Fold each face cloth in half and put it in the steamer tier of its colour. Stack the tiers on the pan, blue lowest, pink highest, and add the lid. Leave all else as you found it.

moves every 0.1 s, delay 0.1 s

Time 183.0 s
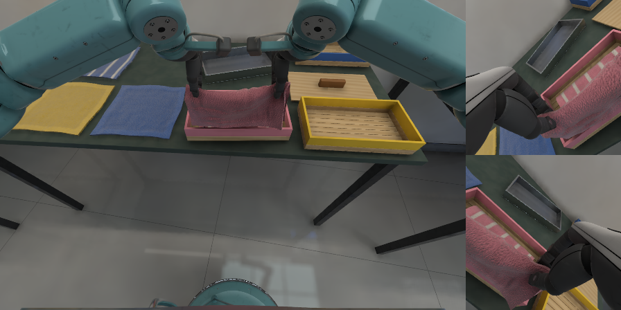C554 R525571347501600499502501600001t515532624i518549625m504548626e590542298 L479571348499600499498499400002t513465624i518449626m504446624e412542302 E500555

hold
hold
hold
hold
hold
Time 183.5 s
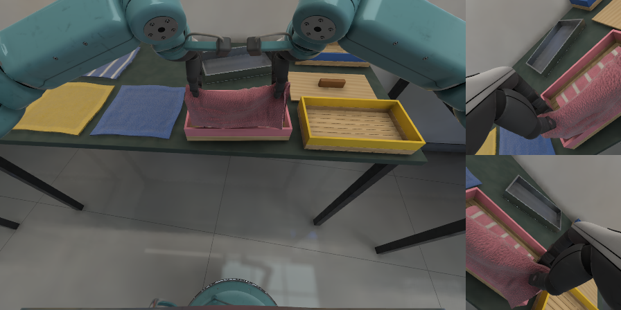C554 R525571347501600499502501600001t515532624i518549625m504548626e590542298 L479571348499600499498499400002t513465624i518449626m504446624e412542302 E500555

hold
R500501498 L500501498
R502504489 L502504490
R505508480 L504508481
R505511480501501501500 L504510481501501500500
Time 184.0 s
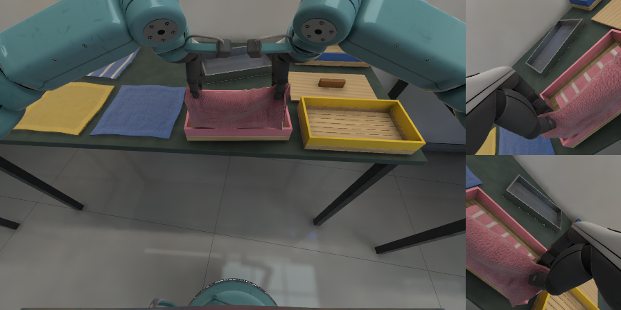C554 R526572344501600499502501600001t515532624i518549625m504548626e592543297 L480572345499600499498499400002t513465624i518449626m504446624e411544302 E500555

R503513486 L503512486
R502515494 L501515494
R501516499 L501517499
R500517502 L500517502
R500518503 L500518503
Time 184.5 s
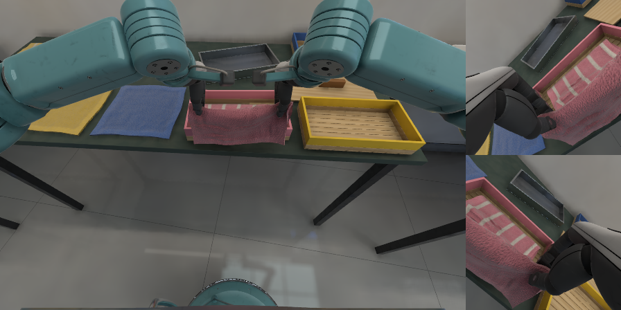C554 R527578340500600500503500600001t515532624i518549625m504548626e595547295 L481578341499600500497500400002t513465624i518449626m504446624e410547301 E500555

R500516507 L500516507500500499500
R500515511 L500515511
R500513517 L499513517
R500513522 L500513522
R500513524e495501502 L501513524e506501502
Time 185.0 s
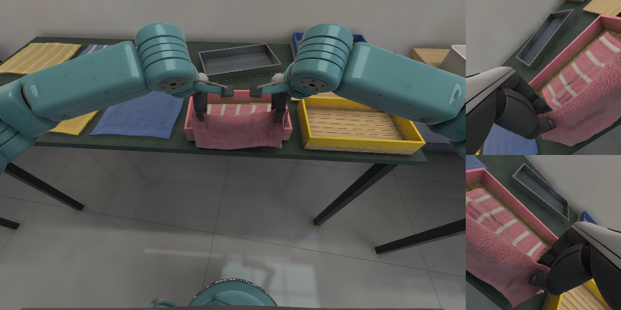C554 R527587346500600500503500600001t515532624i518549625m504548626e593552295 L481587347500600500498500400002t513465624i518449626m504446624e411552300 E500555

R500513524 L501512524
R501511523 L500511523
R500512522 L500513522
R500512522 L500513522
R501512521 L500512521
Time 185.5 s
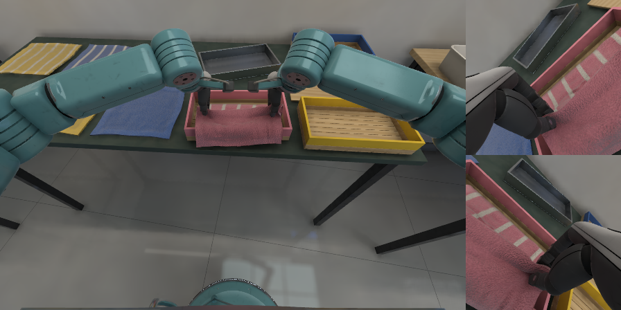C554 R527594358500600499503501600001t515532624i518549625m504548626e589553297 L481594359500600500497500400002t513465624i518449626m504446624e415554301 E500555

R500512520 L500511520
R500511518 L500510518
R500509516499500500500 L500509516499500500500
R501508514 L500508514
R500507513498500501500 L501507513498500500500
